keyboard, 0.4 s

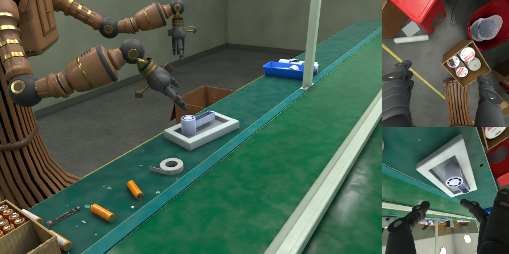R -54 405 1058, 58 80 17, -25 -3 97, 61, tips 0 -41 145, 23 100 131, 0 38 147, -23 102 130. L -76 398 1707, 0 100 0, 13 0 -99, 126, tips 0 76 145, 23 -74 147, 0 -74 147, -23 -74 147. Camera 1307, -2 43 90, 100 5 0

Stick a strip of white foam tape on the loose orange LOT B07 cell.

R> a26 f12 s55 i1 e12 j5 x10 thumb 0 5 0 index 0 1 -1 middle 0 -6 0
